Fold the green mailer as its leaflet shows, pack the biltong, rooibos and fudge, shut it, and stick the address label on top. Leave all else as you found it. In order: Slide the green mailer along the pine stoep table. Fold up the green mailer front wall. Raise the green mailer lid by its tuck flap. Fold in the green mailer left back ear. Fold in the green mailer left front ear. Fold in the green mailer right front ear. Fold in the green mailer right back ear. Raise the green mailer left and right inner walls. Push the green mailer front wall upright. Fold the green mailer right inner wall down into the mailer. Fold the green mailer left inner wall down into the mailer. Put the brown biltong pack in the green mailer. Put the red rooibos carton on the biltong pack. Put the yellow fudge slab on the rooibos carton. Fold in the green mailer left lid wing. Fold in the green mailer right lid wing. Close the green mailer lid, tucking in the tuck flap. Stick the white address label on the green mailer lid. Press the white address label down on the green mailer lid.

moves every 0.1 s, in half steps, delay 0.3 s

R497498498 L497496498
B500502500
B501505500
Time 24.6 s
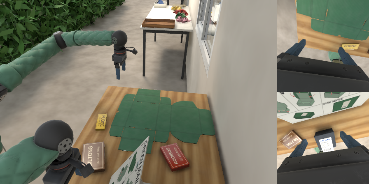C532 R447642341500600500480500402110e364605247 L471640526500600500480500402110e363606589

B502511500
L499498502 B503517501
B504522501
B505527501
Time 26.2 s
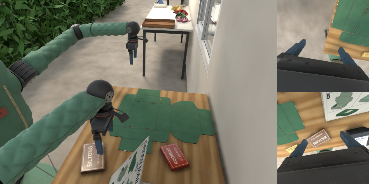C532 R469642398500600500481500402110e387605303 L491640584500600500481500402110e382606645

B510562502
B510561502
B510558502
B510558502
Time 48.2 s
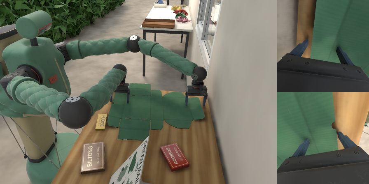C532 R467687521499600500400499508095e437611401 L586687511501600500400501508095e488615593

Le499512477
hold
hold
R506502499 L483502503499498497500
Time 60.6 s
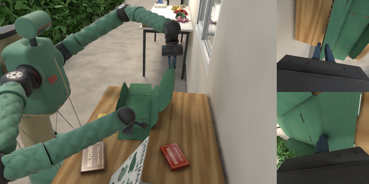C532 R486686460505581558494558419000e378640359 L546625514509600499401509508036e473569622

R504480522483500503500 L491454530497494501500
R512454547470500501540 L479422563493484500484e479480549
R517454582457500502531 L461436597483464500500e467480598
R519466604453500502524 L444478612474448502487e462498631
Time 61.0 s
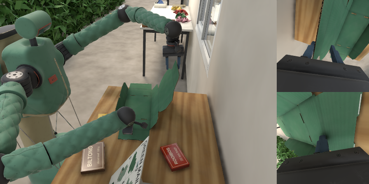C532 R486685460504582557494557418005e381638360 L546623515508600499401508507051e472568624

R521480618450500502500 L442504618468438505500e456514647
R522490614453500502512 L445522613467436509493e452530642
R519510600458500501500 L457546599466438518500e461552628
R514532582466500501500 L468568587465440527495e473572615
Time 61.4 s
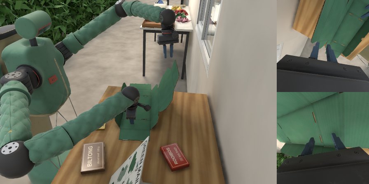C532 R491678478502596529493529405062e407628373 L538614535509599488403506477022e462565653

R509534547480500501500 L480582576462442535500e479584602
R500530517 L487590573460442538491e477592598
R497522498 L488594567460444538500e475598590
R497514498 L493596560461446536500e476598578
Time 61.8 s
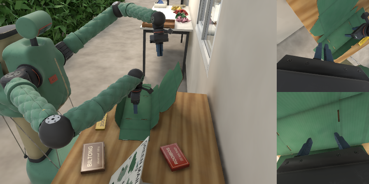C532 R495682498500600501493501400074e429621391 L530625556505594467424482437009e453577681

R498510499 L508602532464454536500e496590545
R498510499 L523616499468462536500e524586511
R499512497 L536618469472472534500e547578481
R498512496 L538608458475480529500e553574468
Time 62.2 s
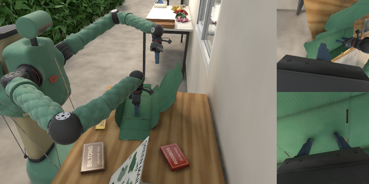C532 R495686499500600500493500400074e429623391 L529646570499581442464445424000e447596699

R499514497 L525564471486488517500e540554474
R499514497 L509524487e519524486
hold
L497496498
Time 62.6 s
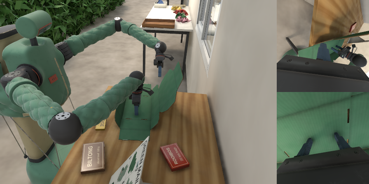C532 R495687499500600500493500400074e430623391 L536670565494568427494426432000e454610696

hold
hold
L499496497
L500496493
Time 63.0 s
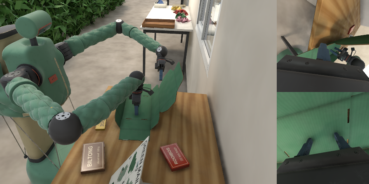C532 R495687499500600500493500400074e430623391 L536671564494567426495426433000e454610695

hold
hold
hold
L496504488
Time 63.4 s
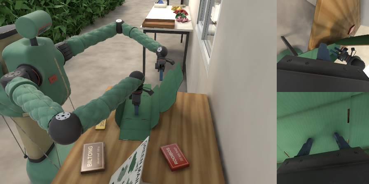C532 R495687499500600500493500400074e430624391 L537671563494567426495426433000e455610695

L495514472500498500500
L493524461
L493530457
L492532458e529512469
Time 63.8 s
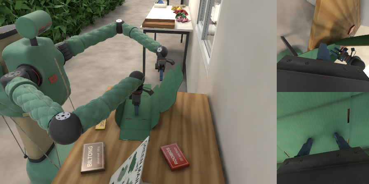C532 R495687499500600500493500400074e430624391 L537672561494567426495426433000e456610693

L486524467e522506474
L468496486503496495500e501486496
L449470504508492491500e478458514
L437458501513488487500e471430511
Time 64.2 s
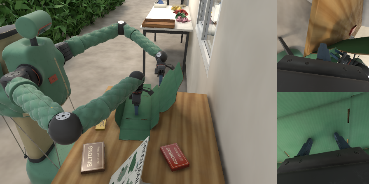C532 R495687499500600500493500400074e430624391 L535678553495567426496426433000e460611689

L432466486517486485500
L439474466528484480500e493392457
L447482454540482476500e510384425
L458490445547486477500e527394395
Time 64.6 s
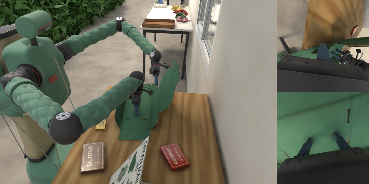C532 R495687499500600500493500400074e429624391 L525674552505572431495431428000e454597691

L468498437550492480500e546426379
L481508432544496491500e561472382
L493518435535500502500e562496387
L507526444523502506500e553504403
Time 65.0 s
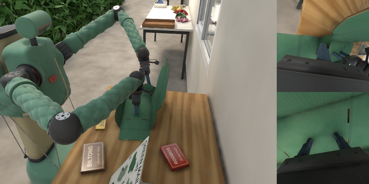C532 R495687499500600500493500400074e430624391 L514671543524586455494455411000e457574672

L515528450e543512425
L519526465e534522450
L521522476e526524465
L517512485
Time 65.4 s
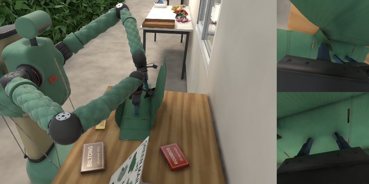C532 R495687499500600500493500400074e430623391 L514675530525594475494476403000e466573653

L510508492
hold
hold
L500498500
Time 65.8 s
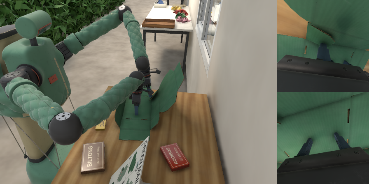C532 R495687499500600500493500400074e430623391 L518680525524594475494476403000e469575648

hold
hold
L499498502
hold
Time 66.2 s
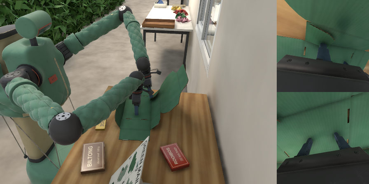C532 R495687499500600500493500400074e430623391 L518680525524594475494476403000e469575648

L499498502
hold
hold
hold
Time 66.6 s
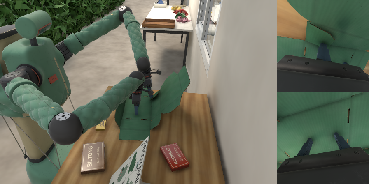C532 R495687499500600500493500400074e430623391 L518680525524594475494476403000e469575648

L500496500
L499494504
L487480515
L474468528
L474460543494500498500e474494553
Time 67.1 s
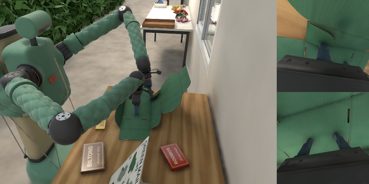C532 R495687499500600500493500400074e430623391 L518680525524594475494476403000e469575649

L483462554486500495500e468508575
L497470561475500498500e465538602
L498480567470500501500e463560612
L462480571485500504500e458550602
